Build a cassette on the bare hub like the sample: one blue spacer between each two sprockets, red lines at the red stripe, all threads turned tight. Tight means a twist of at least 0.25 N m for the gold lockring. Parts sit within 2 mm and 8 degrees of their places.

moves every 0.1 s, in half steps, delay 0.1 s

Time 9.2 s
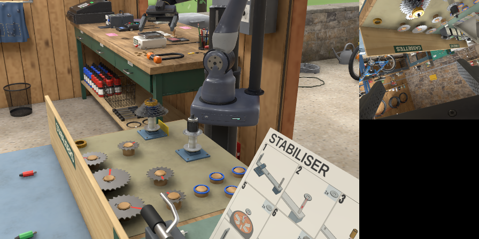C521 R476557628484544411598497481110e561506652

hold
B501502497
B502508490
B505516479
B507523469
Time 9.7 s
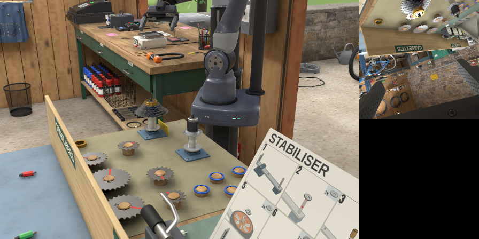C521 R477557628482543412598497479110e561506651

B510530460
B512537450
B515543442
B517548435
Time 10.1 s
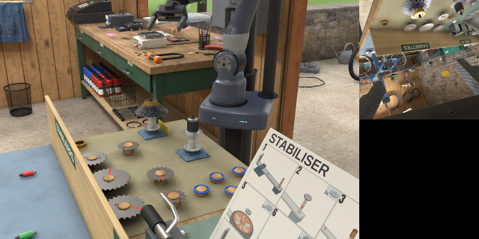C521 R483557630473543414595497469110e570506642

B518550431
B520554425
B521556422
R498500498 B521558420
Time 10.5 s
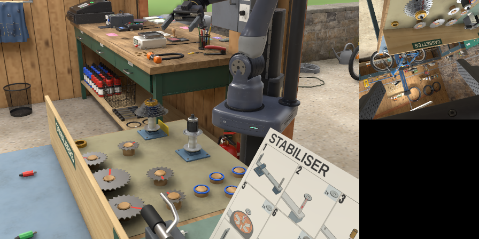C521 R495557631456543422586497450110e582506625

B521559420
B521558420
B521556422
B520553426
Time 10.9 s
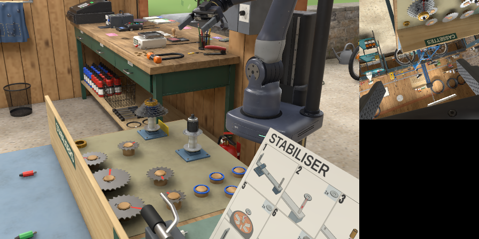C521 R510557628436543436570497428110e592506602

B518550432
B516545438
B513539447
B511533455
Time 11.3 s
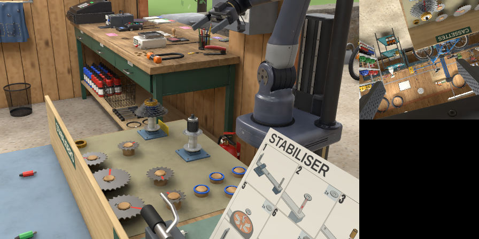C521 R520557624425543451554497416110e596506581

B508526465
B506519473
B504512484
hold
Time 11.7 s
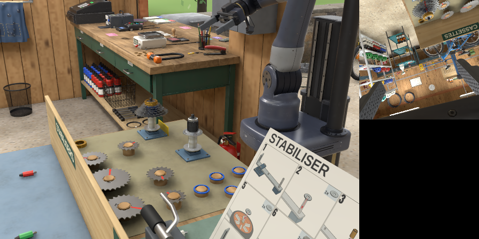C521 R525557621420543458545497411110e596506569

hold
hold
hold
hold
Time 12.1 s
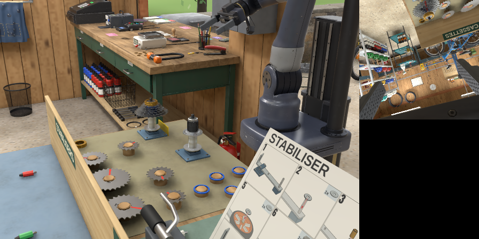C521 R525557621420543459545497411110e596506568

hold
R498500500
R492500501502498500500
R486502500506494503500
R480504499510492503500
R472504496511490506500
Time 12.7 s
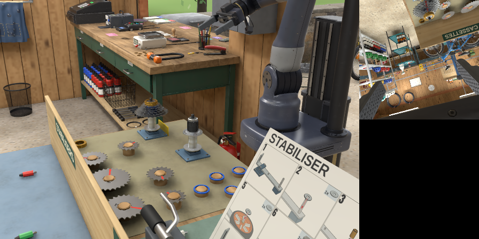C521 R523557621421544458547500412110e596506569

R465504493513488506500
R459506492515486506500
R451508489517482508500
R446508484519480511500
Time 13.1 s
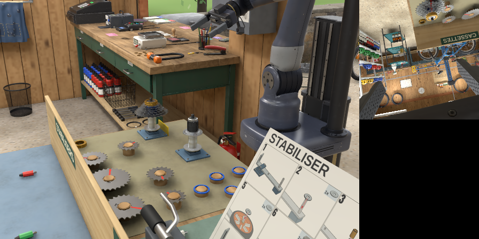C521 R517558620422545456553508416110e597505574

R441510478521478511500
R434512469522476513500
R429514462522476515500
R424516453524474515500
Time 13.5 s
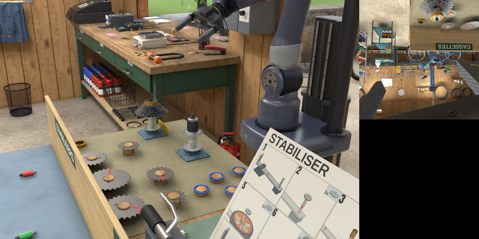C521 R503561614427546449566527430110e595504583

R421518443526472516500
R423520431526472518500
R424522421526472520500
R428522411526470520500
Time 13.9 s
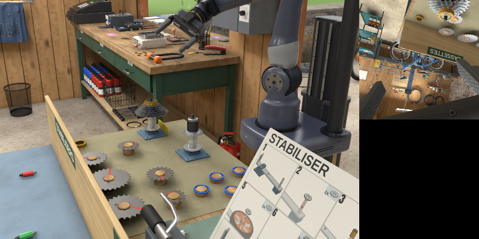C521 R486565602433548443574547452110e589503590

R431524401526470520500
R436526392525468522500
R446528383525468522500
R454528379525470522500
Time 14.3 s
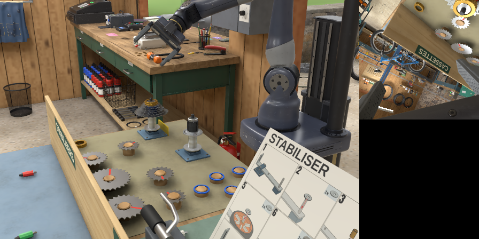C521 R471570580439550438573565480110e579504594

R463528374523470523500
R471528373521470523500
R481530376519472521500
R491528380519474521500
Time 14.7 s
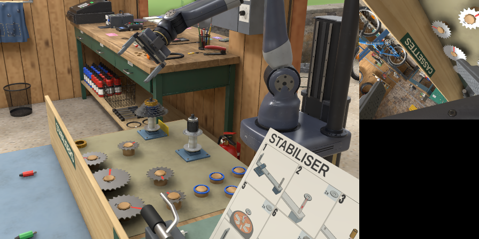C521 R462577553445552434563577509110e568505591

R500526383517474521500
R507524392516476518500
R510522400514478516500
R514520411512482516500
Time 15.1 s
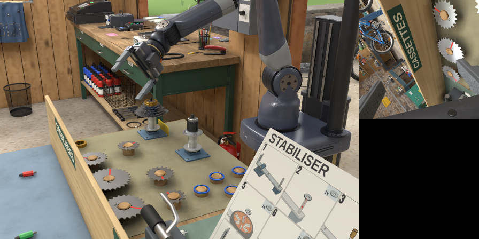C521 R461583527451553431547583530110e561508584

R517518422510484514500
R517516436509486511500
R513512449507488509500
R511508461505492507500
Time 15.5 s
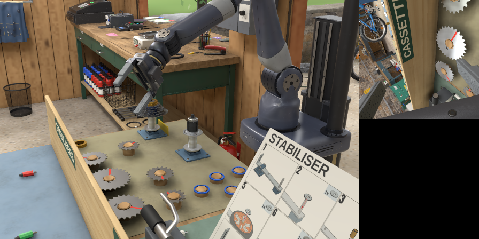C521 R464587510454554430534584542110e557510578

R507504477503494505500
R505502491
hold
R502498502
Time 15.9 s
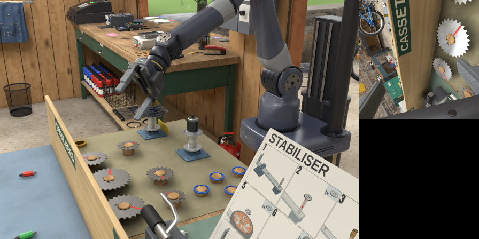C521 R466589503455555429529584546110e556510575

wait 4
R502498502
R501498504
hold
hold
hold
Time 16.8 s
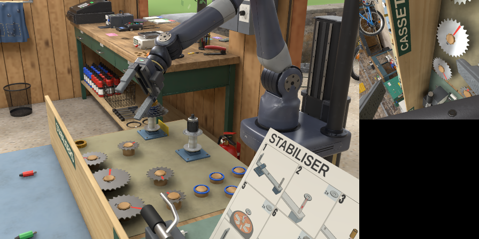C521 R466588504455555429529584546110e557510576

R500516498500500500460
R497534494500500500460
R493550489498500500460
R493558489498500502460
R493564489500500502460
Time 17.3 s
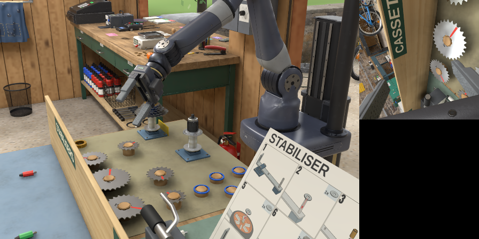C521 R465593503455555429529584546096e552512573

R493564489500500500460
R493562489500500500460
R493564489500500500460
R494564487500500500468
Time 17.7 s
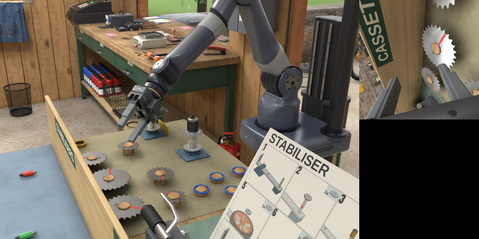C521 R463609500455554429529584546056e544518568

R494560487
R495548491
R497534495
R500518498
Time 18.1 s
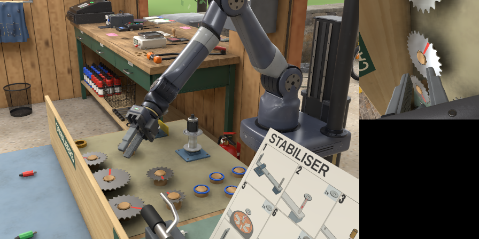C521 R462622497455554429529584546024e536525563

hold
R502498502
hold
R500500502
R500510500
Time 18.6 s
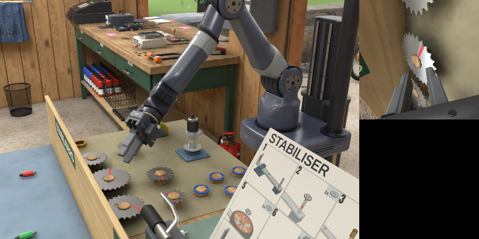C521 R462625496455554429529584546024e534527562

R498522498
R495530493
R493532489
R494526487
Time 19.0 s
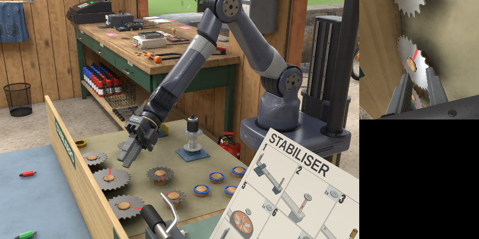C521 R461629496455554429529584546024e532530561

R492518487
R492512487
R493506489
R497498495
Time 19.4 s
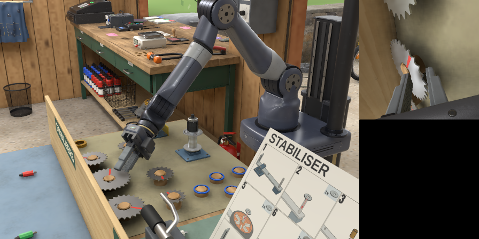C521 R459634492455554429529584546024e529534558

R500490500
R502486502
R502486502
hold
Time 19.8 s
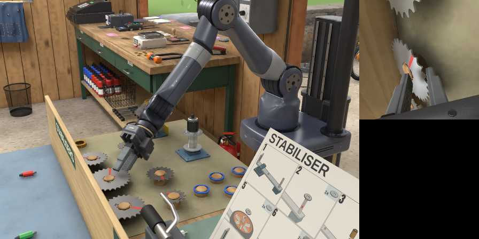C521 R458633491455554429529584546024e529534558

hold
hold
R502498502500502500477
hold
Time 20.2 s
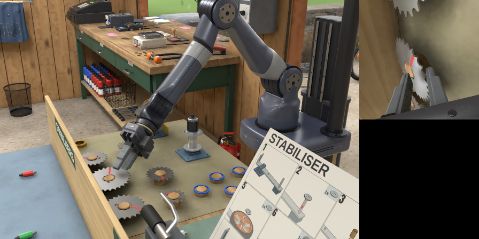C521 R458632491455555429529584546024e529533558

hold
hold
hold
R501510504502500498500
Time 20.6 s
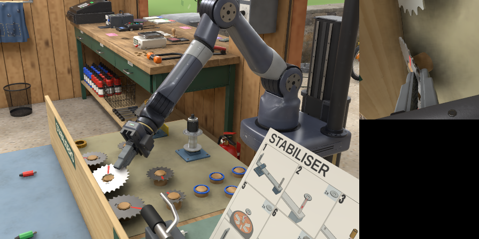C521 R458631491454553429528585545007e530532558

R502506502
R500494498
R497486494
R497486494
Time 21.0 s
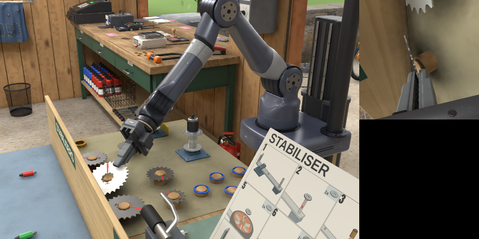C521 R458628490454552428528586544003e530532559

R498484498
R499470496
R501460496
R500458500
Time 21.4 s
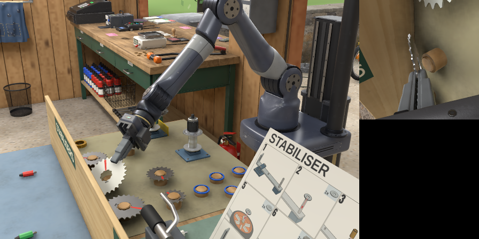C521 R457624489455554429529584546002e533530559

R500466502
R502480502
hold
hold
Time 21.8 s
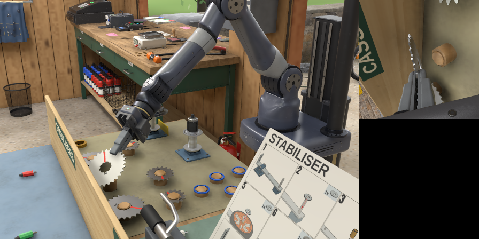C521 R457618489455555429529584546002e535527560

hold
R512492504500504498500
R523484507503510496500
R537474511505518495500
R547468513505526493500
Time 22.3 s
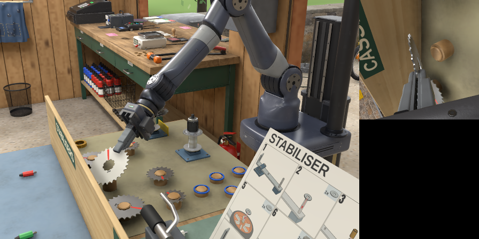C521 R460616490452557433533582546002e538524561

R555464514505532493500
R560464517505534493500
R558462520503536496500
R554462520500536500500
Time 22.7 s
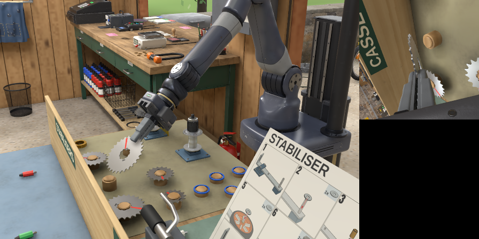C521 R472609492441562448548579539002e552516562

R553464524498538502500
R551468525495538505500
R553472528495538507500
R550476531495536507500
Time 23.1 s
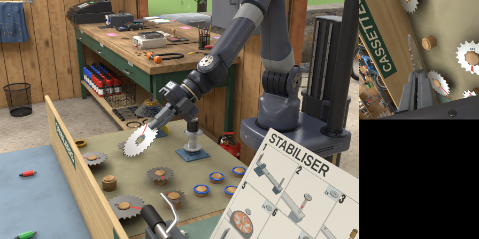C521 R483602497427559465555581522002e565510565

R550480535495536509500
R547484537494534511500
R545488539494534513500
R545492543494534515500
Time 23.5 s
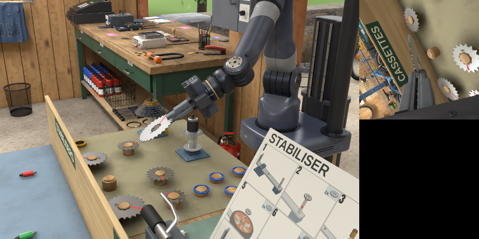C521 R494598505416552484552585504002e573508566

R544496547495532520500
R544498549499530522500
R541502550501528524500
R541504554502524529500
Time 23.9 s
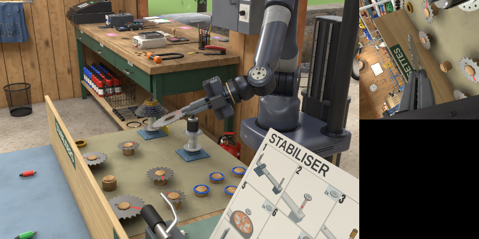C521 R504597514408539503538592490002e577508563

R541504556504520531500
R541504554508518531500
R541508554512512532500
R539512552516508531500
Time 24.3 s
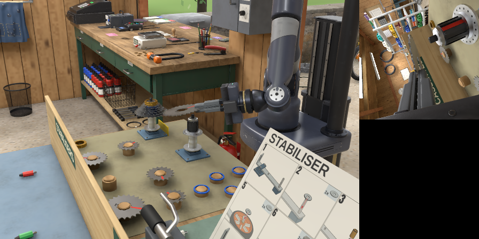C521 R514598526403517518515598490002e579512553

R531520541515504522500
R520528529512502514500
R510532518
R503530508
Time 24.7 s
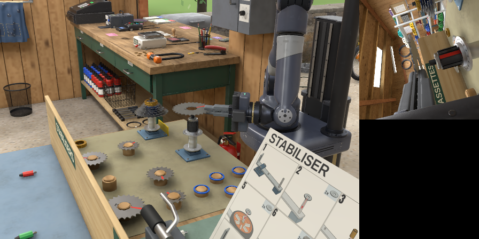C521 R520603534402500521500600499002e580519540

R499518504
hold
hold
hold
R500500502
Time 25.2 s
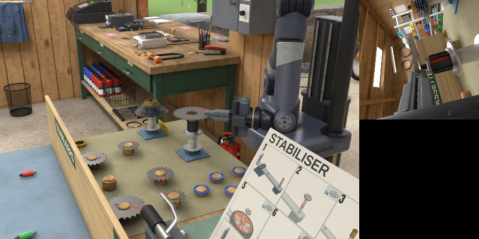C521 R520606534402500521500600499002e579523535

R502506500
R502508498502500502500
R502510498
R502510498
